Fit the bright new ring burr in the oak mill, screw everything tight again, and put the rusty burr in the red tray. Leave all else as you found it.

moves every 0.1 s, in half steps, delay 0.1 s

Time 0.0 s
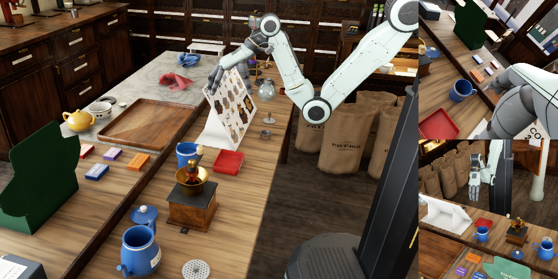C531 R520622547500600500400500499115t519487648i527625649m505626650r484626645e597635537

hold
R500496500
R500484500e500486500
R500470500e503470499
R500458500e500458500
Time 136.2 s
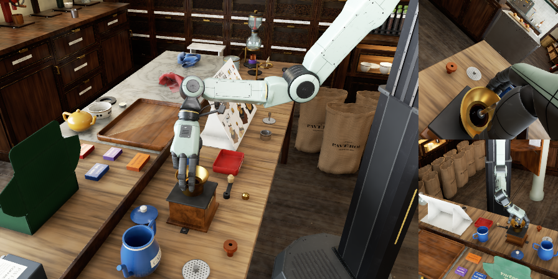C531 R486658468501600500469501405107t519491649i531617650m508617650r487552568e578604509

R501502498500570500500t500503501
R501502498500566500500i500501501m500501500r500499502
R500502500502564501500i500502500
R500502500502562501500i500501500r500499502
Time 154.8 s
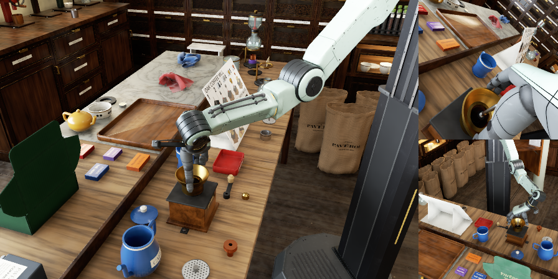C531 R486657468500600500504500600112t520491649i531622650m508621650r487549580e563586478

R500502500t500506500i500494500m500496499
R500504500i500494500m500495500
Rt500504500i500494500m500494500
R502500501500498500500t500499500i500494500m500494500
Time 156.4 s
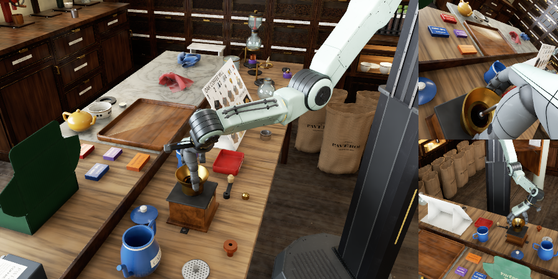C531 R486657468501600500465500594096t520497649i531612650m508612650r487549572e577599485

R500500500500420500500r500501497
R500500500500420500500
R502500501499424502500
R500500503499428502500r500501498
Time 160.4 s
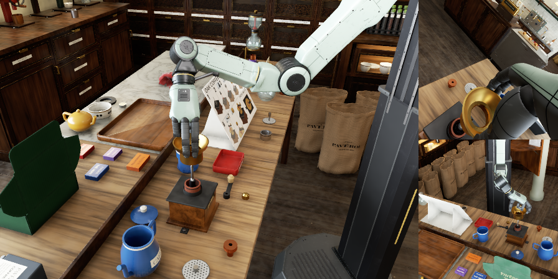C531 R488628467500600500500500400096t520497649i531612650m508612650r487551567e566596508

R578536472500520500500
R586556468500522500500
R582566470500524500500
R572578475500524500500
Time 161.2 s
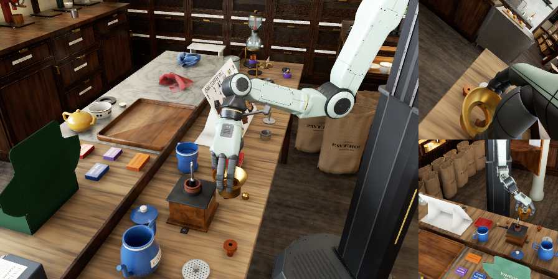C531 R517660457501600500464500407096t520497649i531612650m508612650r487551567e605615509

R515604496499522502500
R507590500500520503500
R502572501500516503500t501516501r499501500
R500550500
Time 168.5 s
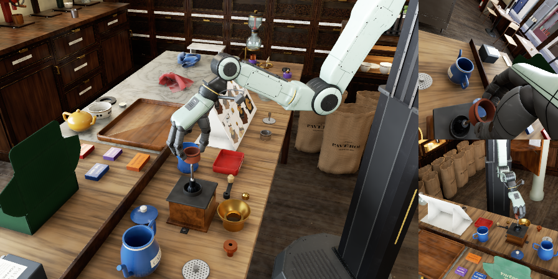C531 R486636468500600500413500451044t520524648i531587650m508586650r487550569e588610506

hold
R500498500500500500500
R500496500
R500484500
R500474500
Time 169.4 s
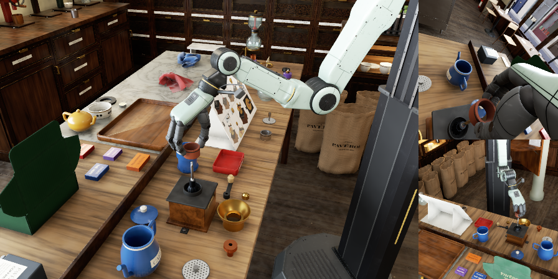C531 R486632468500600500412500452044t520524648i531587650m508586650r487551567e587609505

B502500496
B508500484
B515500471
R495502504 B519499467
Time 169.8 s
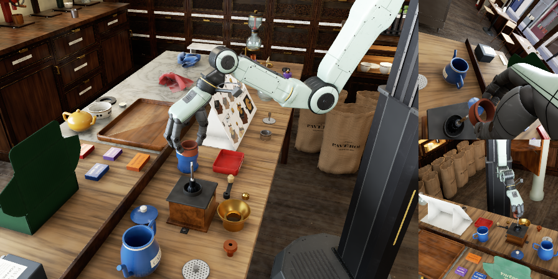C531 R481632475500600500410500456044t520524648i531587650m508586650r487551567e583609508

B516500474
B508500488
R507494495
hold
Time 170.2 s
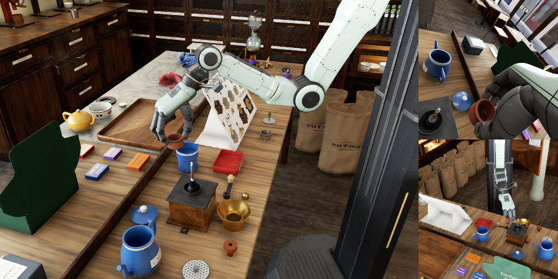C531 R473633483501600500408501461044t520524648i531587650m508586650r487551567e578609510

hold
hold
hold
hold
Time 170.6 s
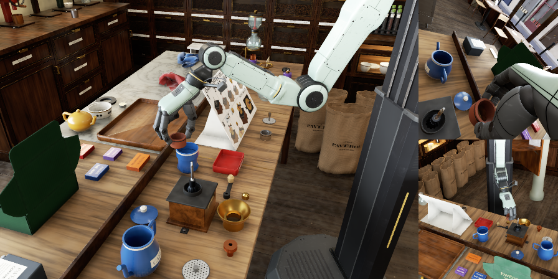C531 R474633483500600500408500461044t520524648i531587650m508586650r487551567e579609510

hold
hold
R510492510
R518492524
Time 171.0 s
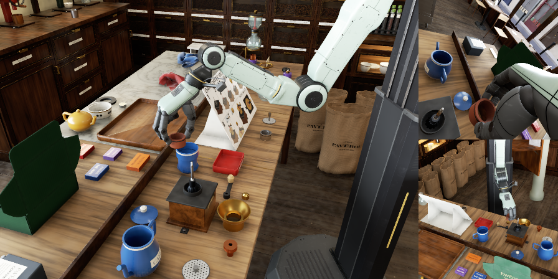C531 R476632484500600500408500461044t520524648i531587650m508586650r487551567e579609510

R534500545500498500500
R552510562500496500500
R565520572500496500500
R566522574500496500500
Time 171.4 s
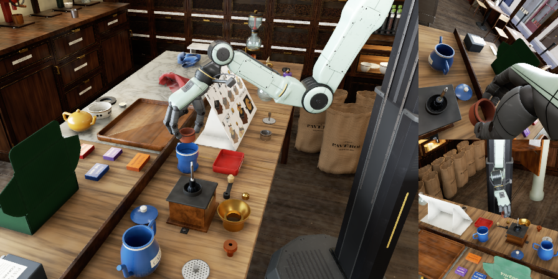C531 R486634496499600500409499459044t520524648i531587650m508586650r487551567e589613515

R563526575
R560528576501496498500
R561530574501496498500
R563528575501496498500
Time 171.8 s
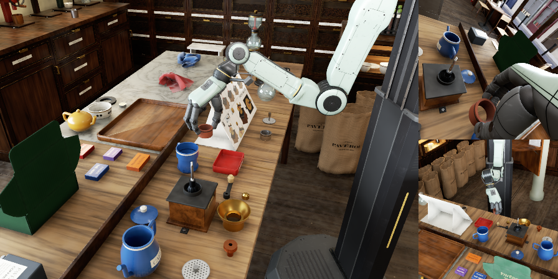C531 R499640513499600500410499456044t520524648i531587650m508586650r487551567e603617519

R566528574501496498500
R563528575
R561528571501498498500
R555524566501496498500
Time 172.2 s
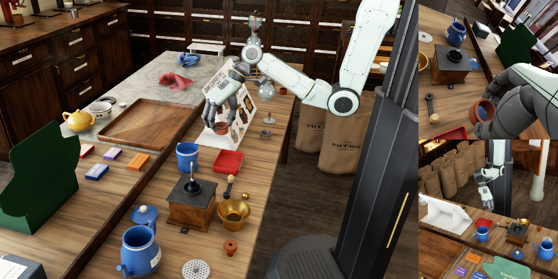C531 R514646529499600499411499454044t520524648i531587650m508586650r487551567e614618519

R542520552
R529514535
R513506517
hold
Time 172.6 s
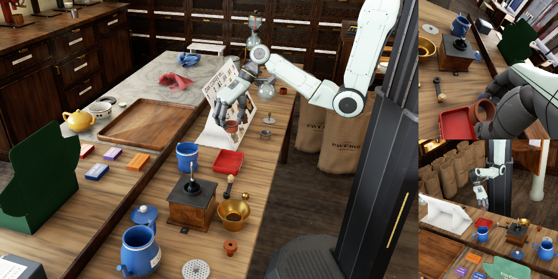C531 R520650537500600500412500453044t520524648i531587650m508586650r487551567e618618518

hold
R500498500
hold
R500506500e500508500
R500522500e500524500
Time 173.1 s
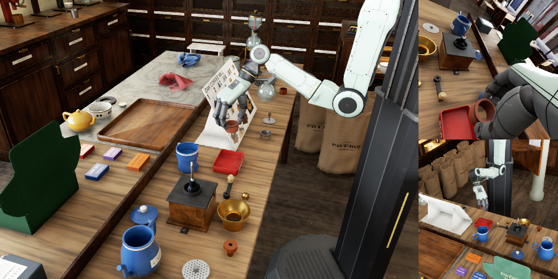C531 R520650537500600500412500453044t520524648i531587650m508586650r487551567e617619518

R500538500500498500500e500538500
R500548500e503542499
R500548500e504540498
R500542500e503540499
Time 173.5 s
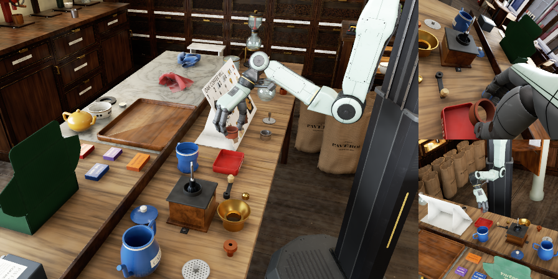C531 R520659537500600500412500452044t520524648i531587650m508586650r487551567e618627518

R500538500e501540498
R500536500e500540500
R500538500e501540498
R500536500e501540498
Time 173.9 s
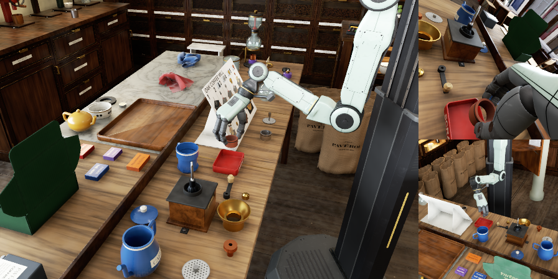C531 R520669537500600500412500452044t520524648i531587650m508586650r487551567e618636518

R500532500e500540500
R500524500e497540501
Re499524502
hold
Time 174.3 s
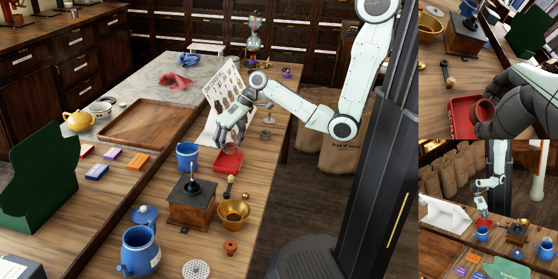C531 R520675537500600500412500452044t520524648i531587650m508586650r487551567e617644518

hold
hold
hold
R498522503
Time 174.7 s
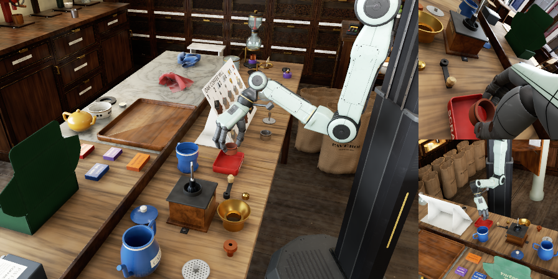C531 R520675537500600500412500452044t520524648i531587650m508586650r487551567e617643518

R495546504t501515498m499491497r500501500
R496558502
R499558502
R500546500
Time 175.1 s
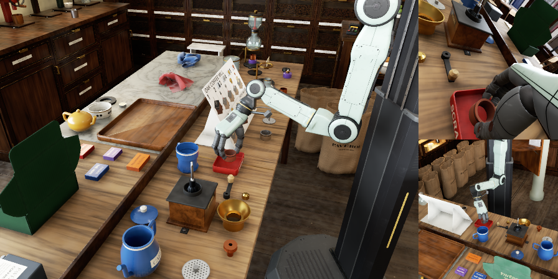C531 R519686538500600500412500452044t520523649i531587650m508586650r487552567e619643517

R500528500
R500512500
hold
hold
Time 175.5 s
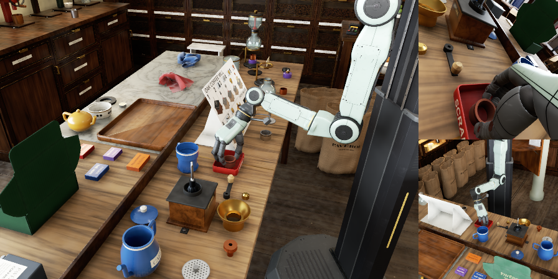C531 R519690538500600500412500452044t520523649i531587650m508585650r487552567e619643517

R501502498t500512498i499494499m500494498
R501500498500502500500t500504500i500498500m500498500
Rt500499500i500501500m500501500
R500498500499502502500
R499484502499506502500t500499500i500501500m500501500
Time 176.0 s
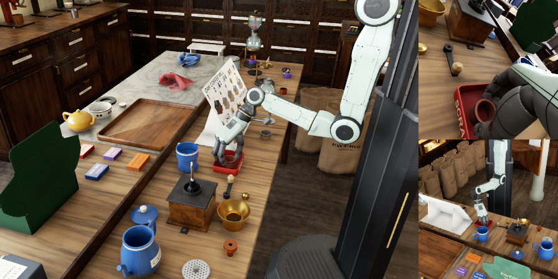C531 R520690538500600500411500453047t520522649i531588650m508587650r487552567e620643517

R501468503500510500500i500501500m500501500
R508462507500516500500t500497500i500503500m500503500
R514462515500522500500t500495500i500507500m500507500r500498504
R526464531500530500500m500507500r500499506
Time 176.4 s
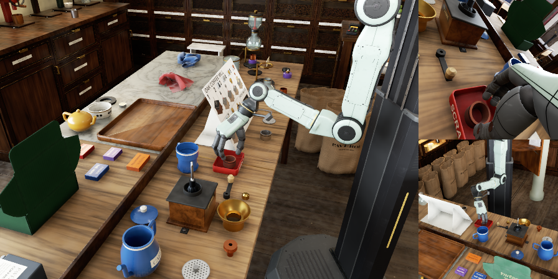C531 R521683539499600500407499464052t520519649i531591650m508590650r487552568e622643515

R537464544500534500500r500499506
R542466547500536500500m500503500r500499507
R543468550501538498500
R543470550501538498500r500498505
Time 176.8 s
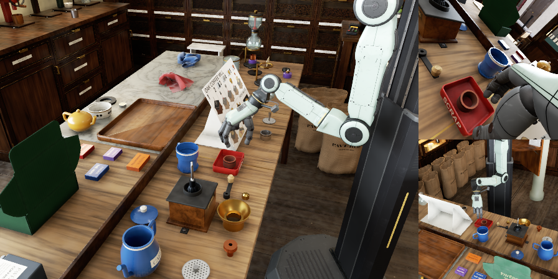C531 R530675549499600500400499491060t520516649i531595650m508596650r487550577e628643511

R543470550501538498500
R545472551501536498500r500499502
R544472553501536498500
R544472553501538498500
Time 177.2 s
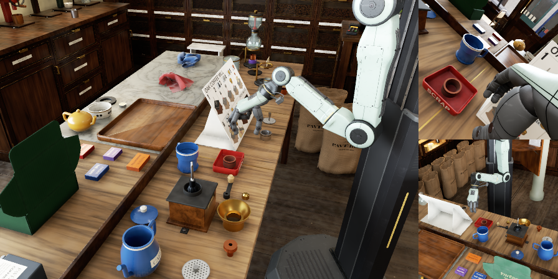C531 R539668561499600499402499519060t520516649i531595650m508596650r487548580e631642507

R544474553501538498500
R544474553501538498500
R544472553501538498500
R545472551501538498500
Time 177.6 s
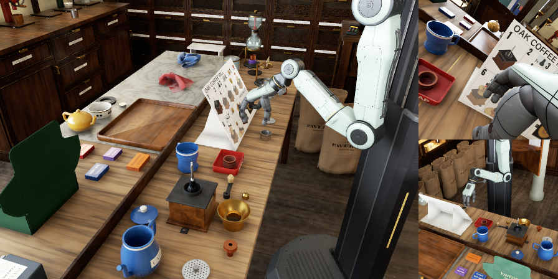C531 R550661573499600499413499550060t520516649i531595650m508596650r487548580e631642505

R544472553501536498500
R544472553501536498500
R542472552501536498500
R537478544501532498500
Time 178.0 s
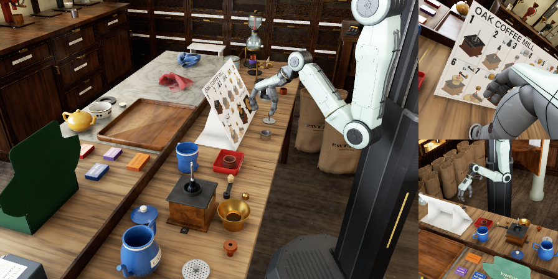C531 R559656583499600499428500569060t520516649i531595650m508596650r487548580e628643506

R529482535501526498500
R517490519501514498500
hold
hold
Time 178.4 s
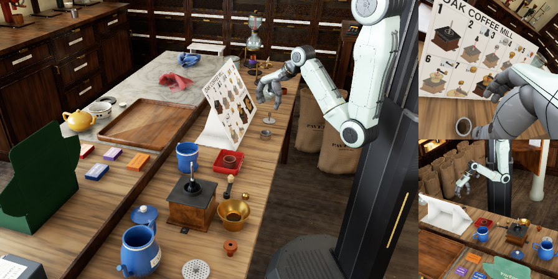C531 R563654588499600500437500578060t520516649i531595650m508596650r487548580e627643508

hold
hold
hold
R499508502e499510502
R500524500e499524502
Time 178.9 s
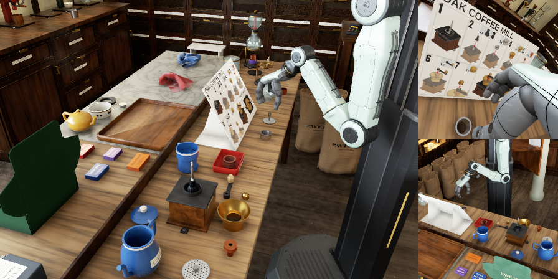C531 R563654588500600500437500577060t520516649i531595650m508596650r487548580e627643508

R500538500e500538500
R500548500e502542497
R500550500e503542495
R500546500e502540497
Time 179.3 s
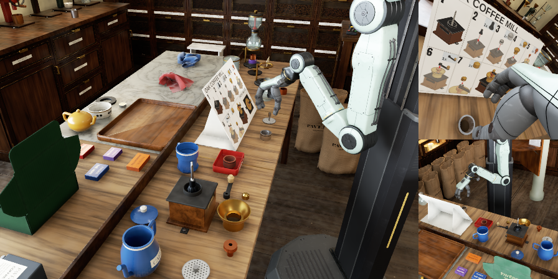C531 R563663588500600500437500577060t520516649i531595650m508596650r487548580e627652507

R500540500e500540500
R500538500e500540500
R500538500e499540502
R500540500e500540500
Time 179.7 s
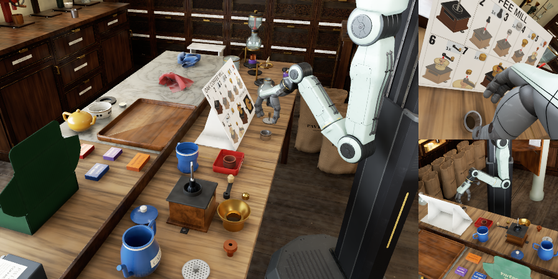C531 R563672588500600500437500577060t520516649i531595650m508596650r487548580e627661507

R500536500e499540502
R500524500e495538509
hold
hold
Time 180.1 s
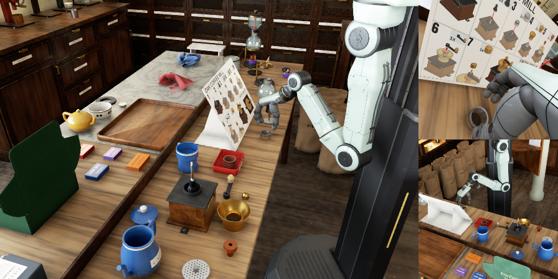C531 R563679588500600500437500577060t520516649i531595650m508596650r487548580e627668508

hold
hold
hold
R502518508t499499500i500502500m500501500
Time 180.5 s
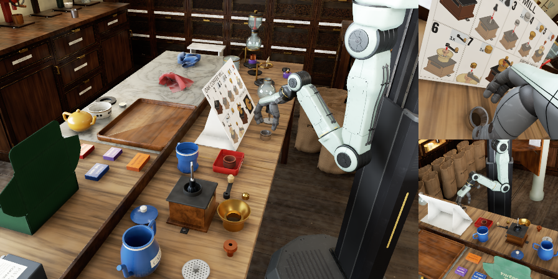C531 R563679588500600500437500577060t520516649i531595650m508596650r487548580e627668508

R506534517
R505546515
R502552508
R501542503
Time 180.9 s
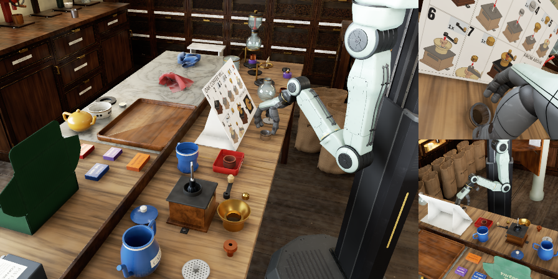C531 R564688591500600500437500577062t519516649i531597650m508597650r487548580e628668505

R501528498
R501514498
hold
hold
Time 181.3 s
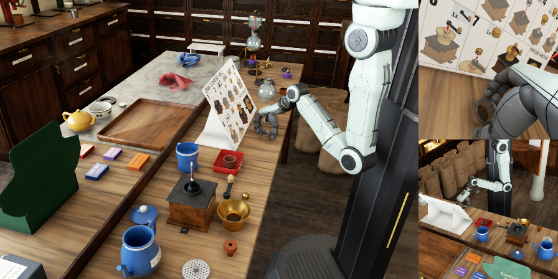C531 R564692591500600500437500577062t519516649i531597650m508597650r487548580e629667503

Rt500502500i500498500m500498500
Rt500505500i500495500m500495500
hold
R500500500500498500500t500505500i500495500m500495500
Rt500504500i500495500m500495500
Rt500504499i500495500m500495500
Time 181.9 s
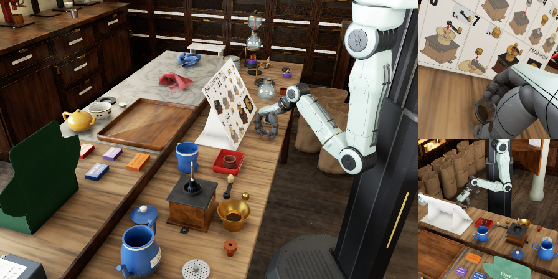C531 R564692591500600500436500577051t519521649i531591650m508591650r487548580e629667503

Rt500505500i500495500m500495500
R500500500500498500500t500504500i500501500m500495500
Rt500503500i500499500m500499500
Rt501509498i499497499m500497498r500500497
